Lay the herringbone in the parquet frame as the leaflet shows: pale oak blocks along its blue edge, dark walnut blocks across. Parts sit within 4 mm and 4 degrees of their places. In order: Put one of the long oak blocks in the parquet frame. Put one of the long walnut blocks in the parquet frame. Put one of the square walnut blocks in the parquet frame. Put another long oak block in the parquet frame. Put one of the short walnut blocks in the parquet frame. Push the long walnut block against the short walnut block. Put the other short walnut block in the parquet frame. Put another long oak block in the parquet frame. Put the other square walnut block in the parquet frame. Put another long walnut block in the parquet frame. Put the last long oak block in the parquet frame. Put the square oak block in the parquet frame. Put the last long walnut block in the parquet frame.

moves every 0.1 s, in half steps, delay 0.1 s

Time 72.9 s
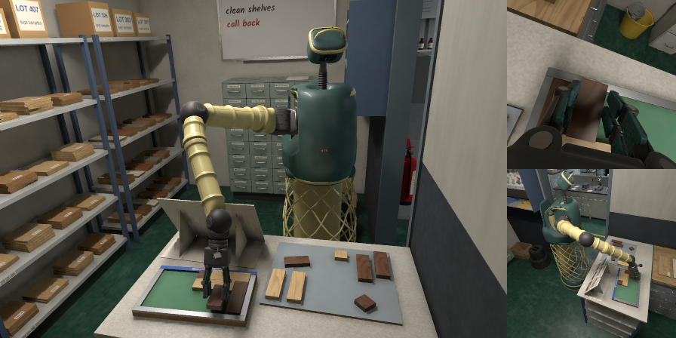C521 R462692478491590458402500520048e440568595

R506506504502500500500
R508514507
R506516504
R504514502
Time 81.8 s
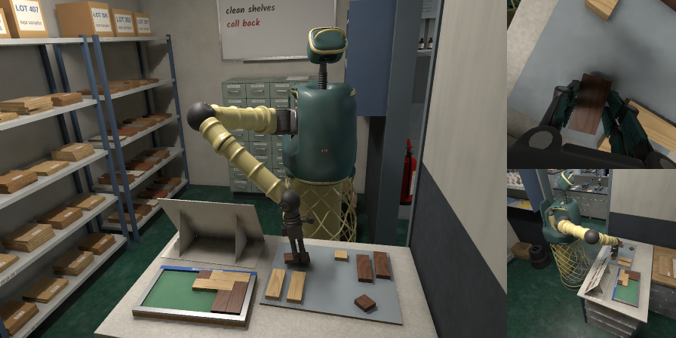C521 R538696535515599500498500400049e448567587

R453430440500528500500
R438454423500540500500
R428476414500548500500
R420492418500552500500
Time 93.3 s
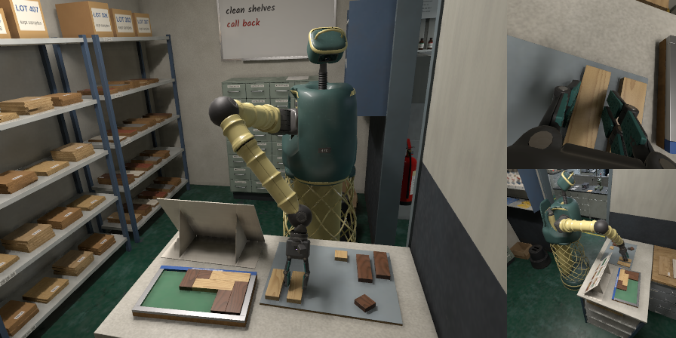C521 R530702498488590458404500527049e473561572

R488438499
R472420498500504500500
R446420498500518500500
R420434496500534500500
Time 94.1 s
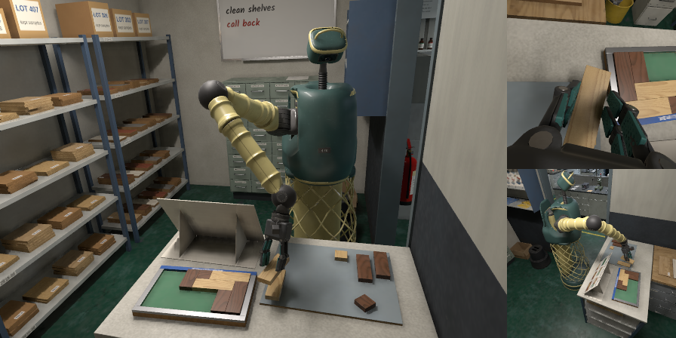C521 R507679496476590463418501557049e462548585

R390502493500556502500
R390500493500558502500
R390500493500558500500
R392500494500556500500
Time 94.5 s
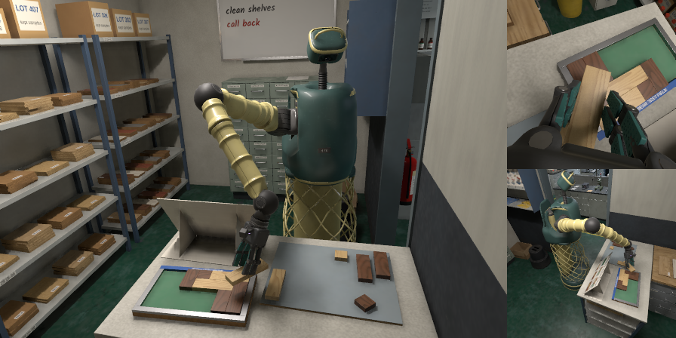C521 R483679494462590478449500586049e457550587

R392500496500554502500
R394500496500556502500
R394506494500556502500
R398512494500552502500
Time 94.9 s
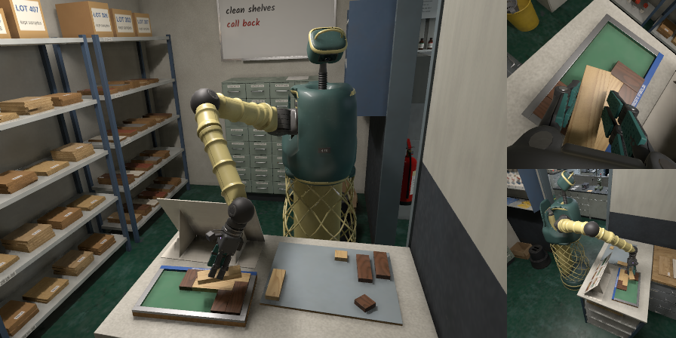C521 R459680493457590496490500599049e453556587

R410530495500536502500
R430544495500520502500
R460544499
R486534501
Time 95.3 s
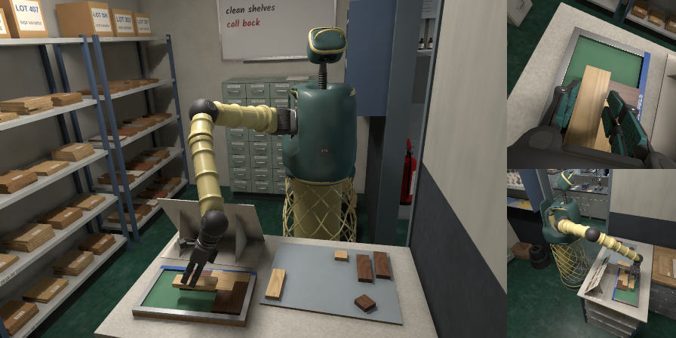C521 R439686492457590509519499598049e451566585

R500518500
hold
R502498500
hold
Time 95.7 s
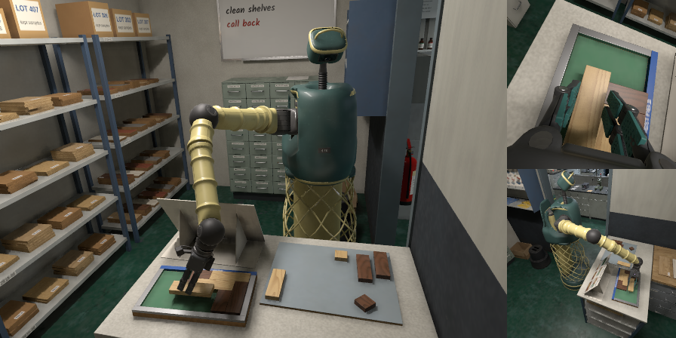C521 R437691492456590509519500598049e451569584

R502500502
R506506502
R510514501
R508518501
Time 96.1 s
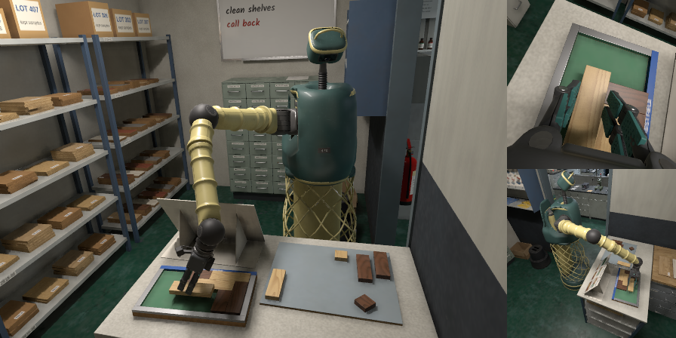C521 R437692492456590509519500598049e451569584

R504520500
R504516502498500498500
R504510502
R508504505
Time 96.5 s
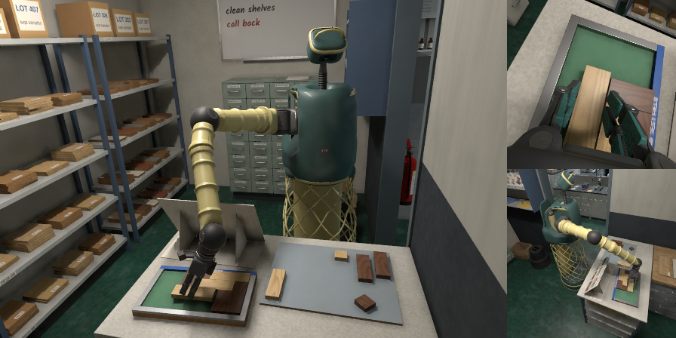C521 R438696492457590509519500598049e452572583

R511502507
R511500507
R510498505
R508498505
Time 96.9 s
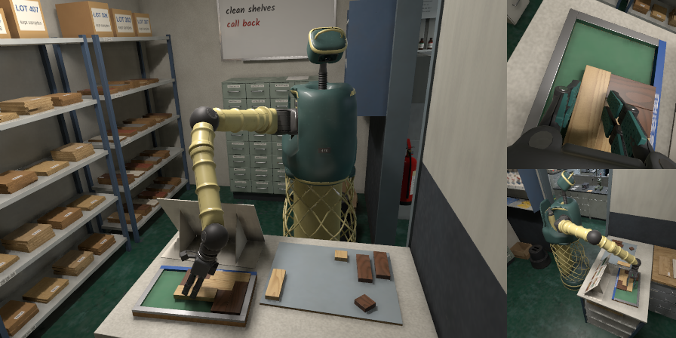C521 R440697493457590508519500598049e452572583

hold
hold
R502496500500500500500
hold
hold
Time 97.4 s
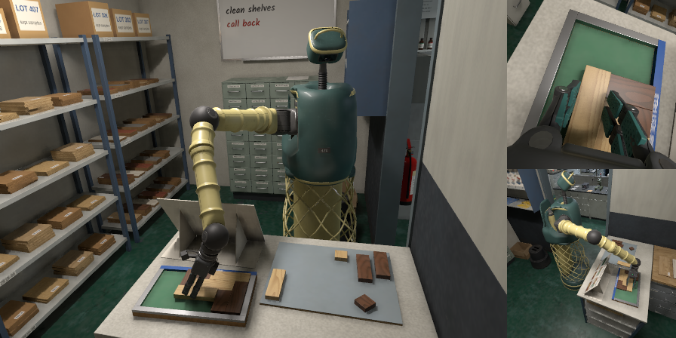C521 R440697493456590508519501598049e452571583

hold
R504500500500500500515
hold
hold
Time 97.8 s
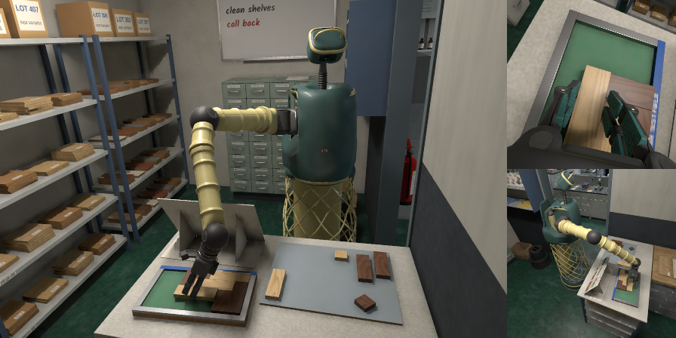C521 R440697493457590508519501598052e452571583

hold
R500498502
hold
hold
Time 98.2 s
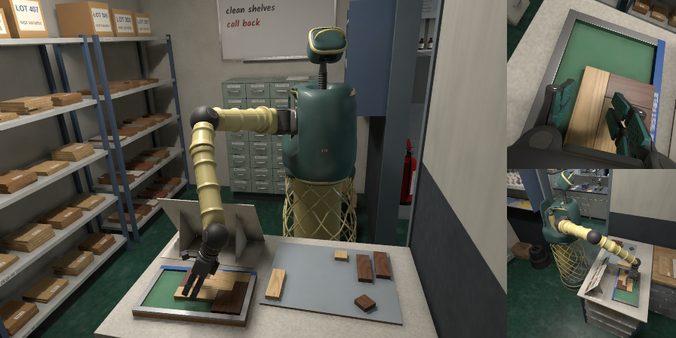C521 R440697493457590508519501598064e452571583

R506484500502500500500
R512468501
R524446498
R541432495500496500500
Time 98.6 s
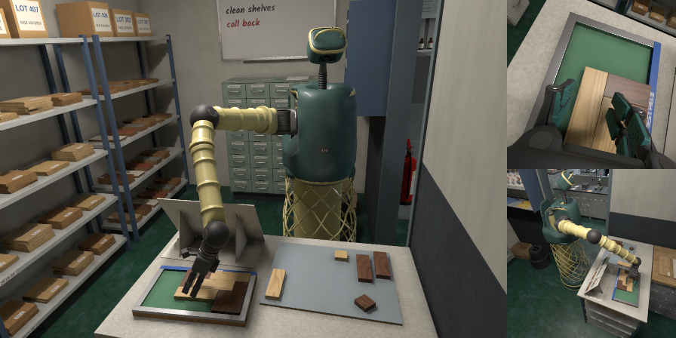C521 R441694493457590508519500598064e452569583

R569436489500478500500
R595456485500460500500
R608476484500450500500
R610490483500446500500
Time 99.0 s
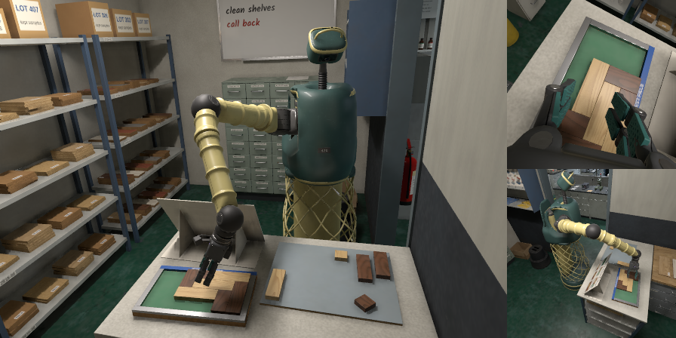C521 R455681491456590501503501600064e455559585

R612496483500446500500
R612498483500448500500
R612500483500448500500
R614500483500446500500
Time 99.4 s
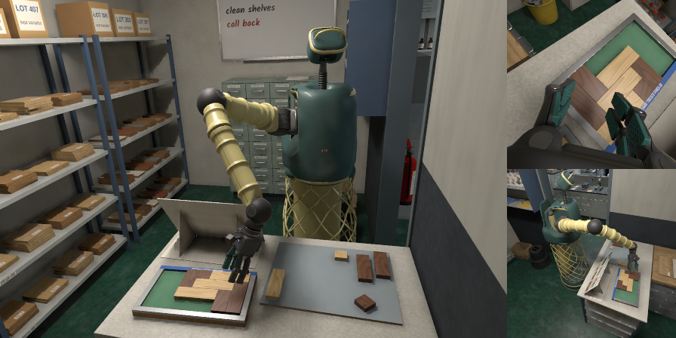C521 R479680488459589483463500593064e462554582

R614498485500446500500
R612498485500448500500
R612498483498448498500
R612500485498446498500
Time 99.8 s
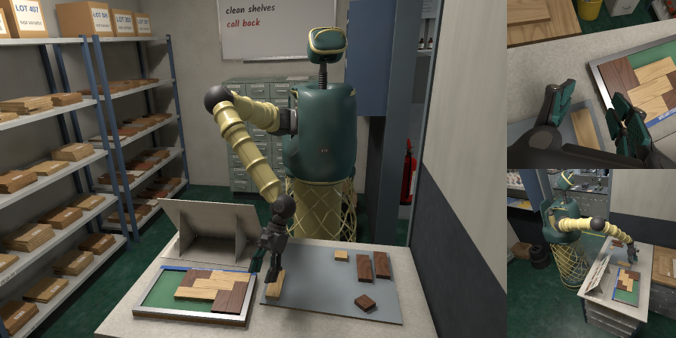C521 R504680484468589468429499570064e469552578

R612500485498446500500
R614500485500446500500
R614500485500446500500
R612498483498446498500
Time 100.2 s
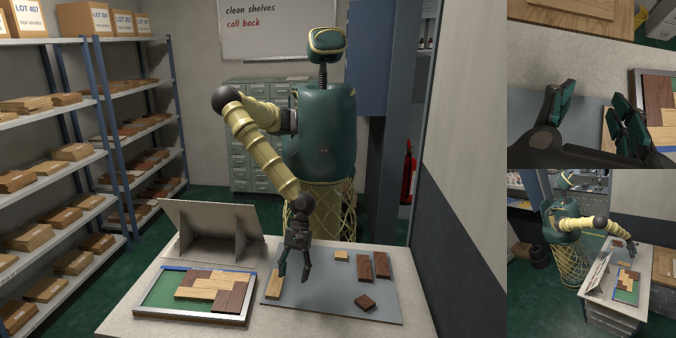C521 R529680481483589458407499536064e477552573

R610498483498446498500
R612498485500448498500
R612500485500448498500
R612502483498446498500
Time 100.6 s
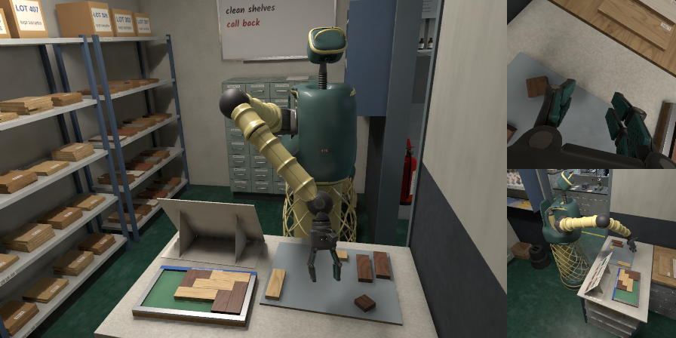C521 R554680477502589455400500496064e484554568

R610512484498446500500
R601526486498450500500
R583544488500470498500
R557560490500490498500
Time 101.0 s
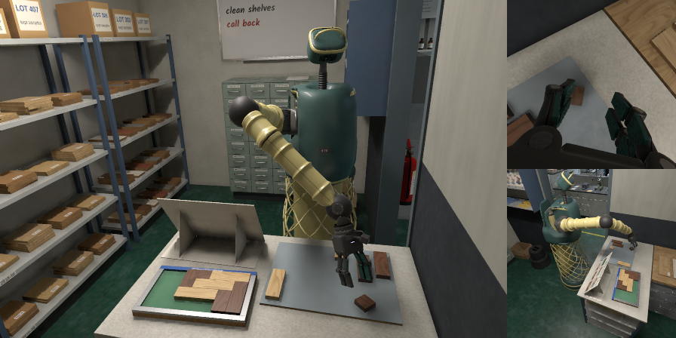C521 R578683474519589458410499457064e493562562

R531554494
R508540499
R498518500
R496506500
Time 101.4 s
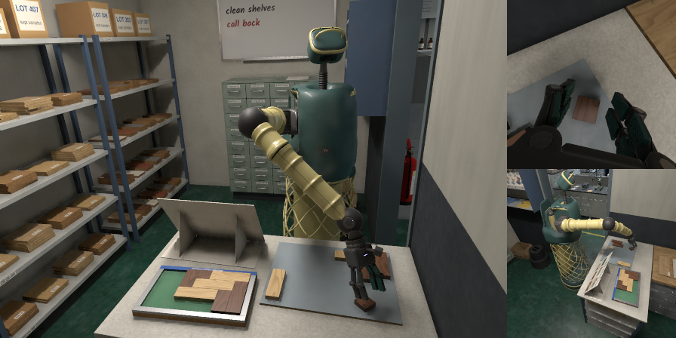C521 R586694473522589460412500453064e499571558

hold
hold
hold
hold
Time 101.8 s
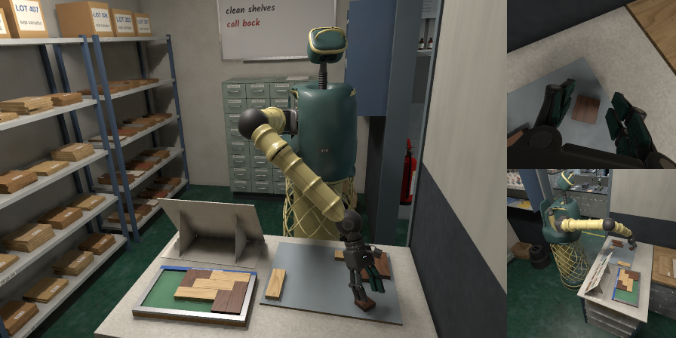C521 R586695473522589459412500453064e499571558

hold
R498500500
hold
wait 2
R502506502
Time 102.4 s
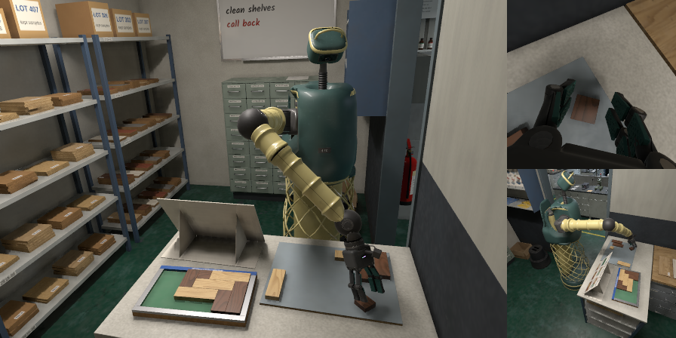C521 R586695473522589459412500453064e499572558

R502514504
R502520504
R500522504
R500522502
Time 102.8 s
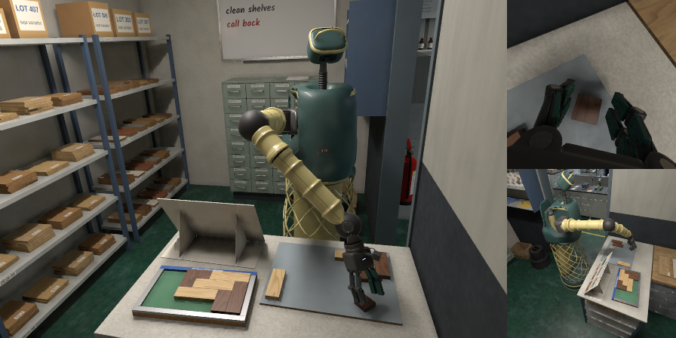C521 R586698473522589459412500453064e500573557

R500518502
R500512502
hold
R502500500
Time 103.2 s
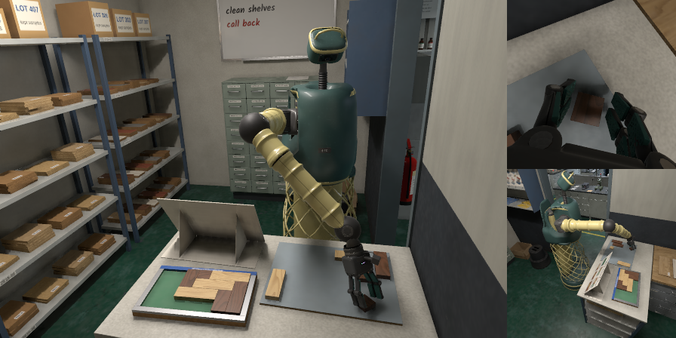C521 R586701474522589460412500453064e500575557

R502500500500500500475
hold
hold
hold
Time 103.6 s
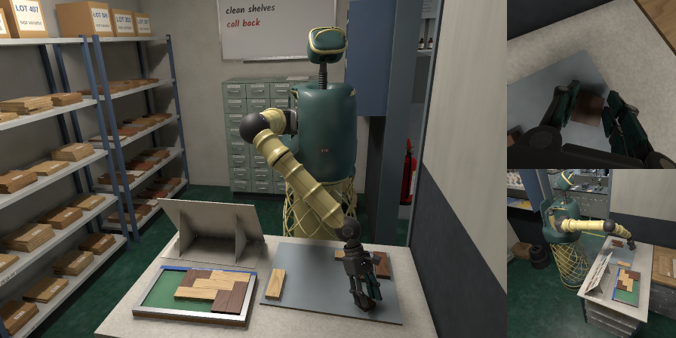C521 R586702474522589460412500453048e501575557

hold
hold
R500482500
R496462500
R486436501
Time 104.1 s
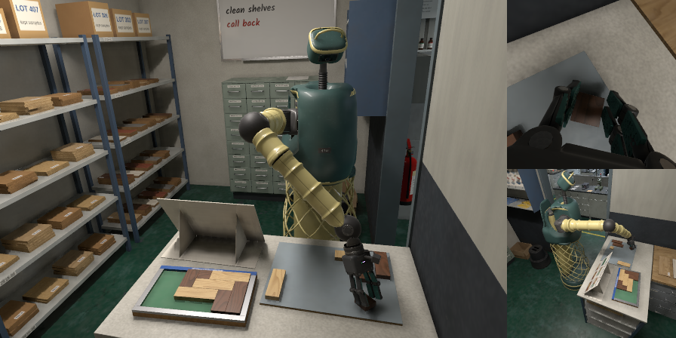C521 R586699473522589459412500453048e500575557

R472420502
R440416499500506500500
R408428501500512500500
R386456501502516500500
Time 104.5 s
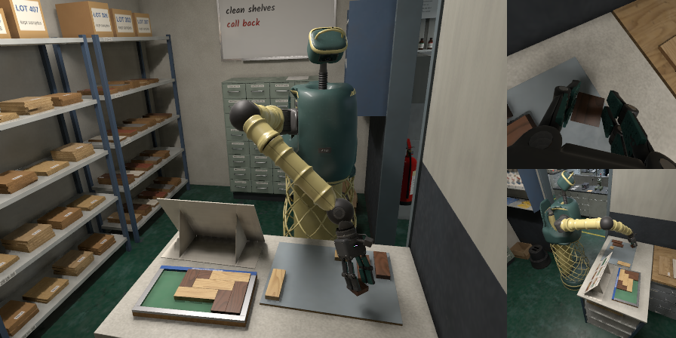C521 R576683474520589458410500456048e492564562

R376482500502518500500e431476539
R372496498500520500500
R372498498500520500500
R369500502500520502500
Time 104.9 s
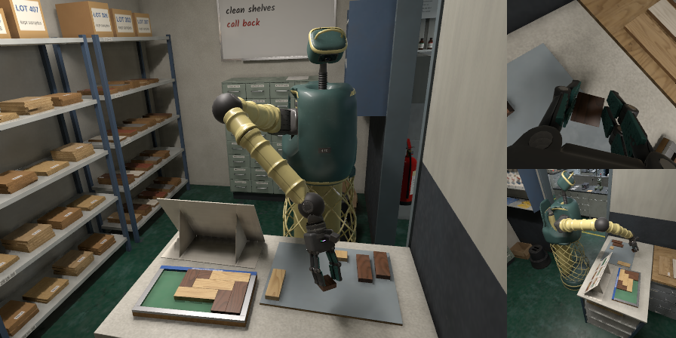C521 R549678473515589456405500469048e476558571

R369500502500520502500
R372500500502520500500
R372498500502522500500
R372500500500522502500
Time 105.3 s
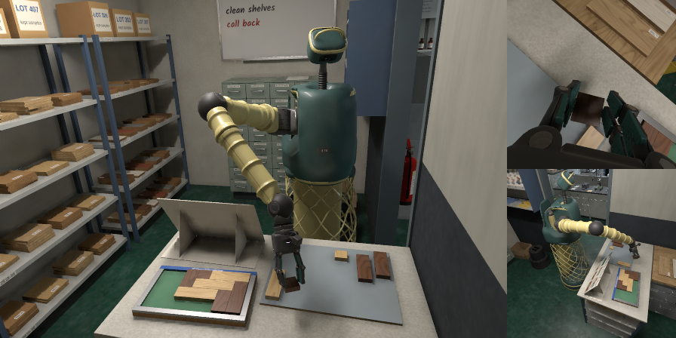C521 R520678473508589455401501484048e461558580

R372500500500520502500
R371500502500520500500
R371498502500520500500
R371500502500520502500
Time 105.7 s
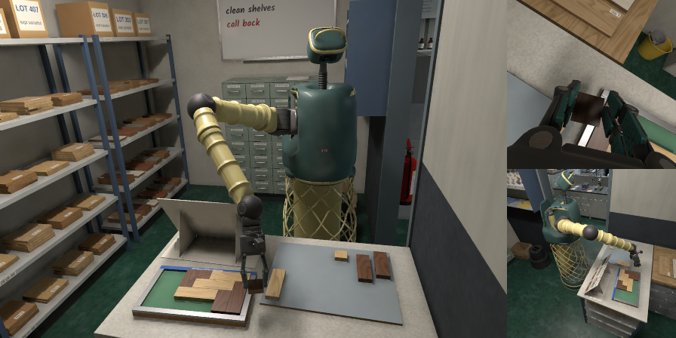C521 R491678474501589454400501499048e449560589

R374500500500520502500
R376504500500520500500
R378514500500520500500
R398536502500514502500
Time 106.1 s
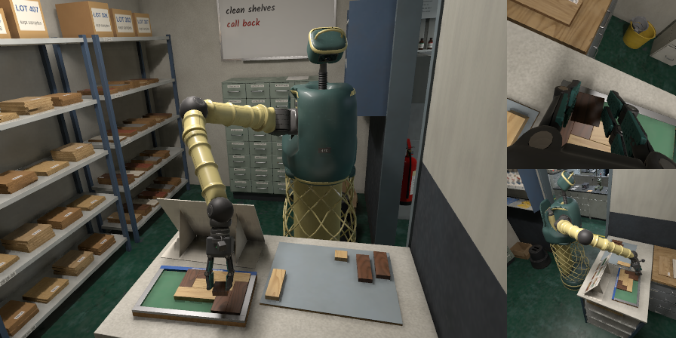C521 R463679473494589455401501514048e440563597

R424552502
R460550499
R488538499
R502518500
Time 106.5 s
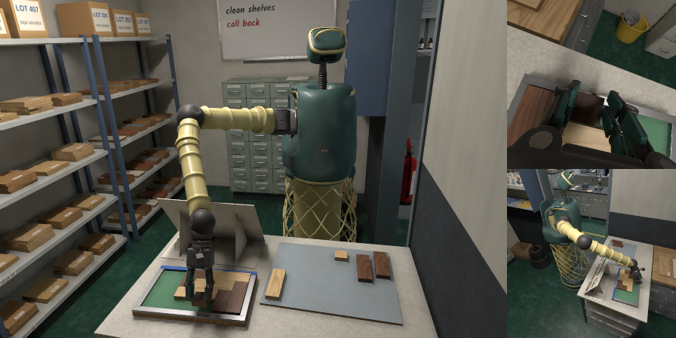C521 R448690473492589455402500519048e436571599

R504506502
R502498502500502500500
hold
hold
